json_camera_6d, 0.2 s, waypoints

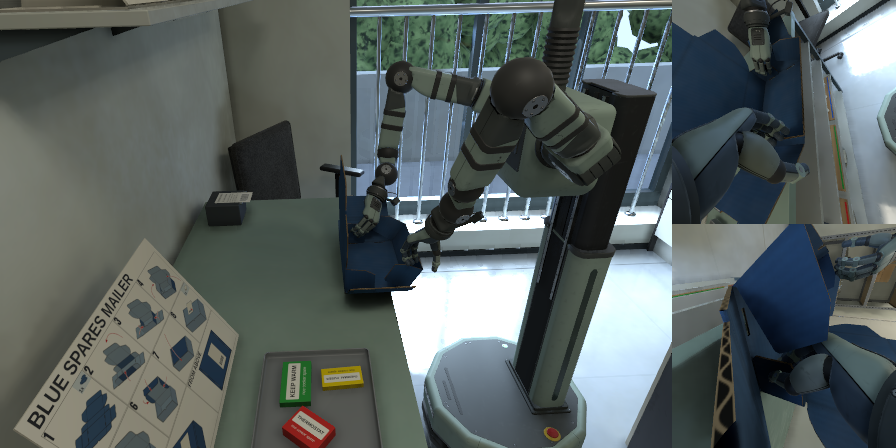R 66 28 1309, -60 73 34, 9 48 -87, 0, tips 13 32 104, 18 42 105, 3 42 104, -10 42 102. L 213 95 1059, 9 91 40, 64 26 -72, 47, tips 13 -10 104, 18 -69 105, 3 -70 105, -10 -70 102. Base. Camera 693, -2 -88 -48
{"right": {"position": [0.066, 0.028, 1.309], "rotation": [0.794, 0.496, 0.351, 0.088, 0.478, -0.874], "gripper": 0.000, "thumb": [0.013, 0.032, 0.104], "index": [0.018, 0.042, 0.105], "middle": [0.003, 0.042, 0.104], "ring": [-0.010, 0.042, 0.102]}, "left": {"position": [0.213, 0.095, 1.059], "rotation": [0.762, -0.321, 0.562, 0.641, 0.256, -0.723], "gripper": 0.047, "thumb": [0.013, -0.010, 0.104], "index": [0.018, -0.069, 0.105], "middle": [0.003, -0.070, 0.105], "ring": [-0.010, -0.070, 0.102]}, "base": [0.000, 0.000, 0.000]}

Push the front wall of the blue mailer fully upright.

{"right": {"position": [0.066, 0.031, 1.311], "rotation": [0.798, 0.492, 0.347, 0.086, 0.478, -0.874], "gripper": 0.000, "thumb": [0.023, 0.060, 0.089], "index": [0.016, 0.023, 0.095], "middle": [0.003, 0.038, 0.102], "ring": [-0.009, 0.037, 0.100]}, "left": {"position": [0.200, 0.099, 1.062], "rotation": [0.765, -0.319, 0.559, 0.638, 0.257, -0.726], "gripper": 0.047, "thumb": [0.013, -0.009, 0.104], "index": [0.018, -0.069, 0.105], "middle": [0.003, -0.070, 0.105], "ring": [-0.010, -0.070, 0.102]}, "base": [0.000, 0.000, 0.000]}
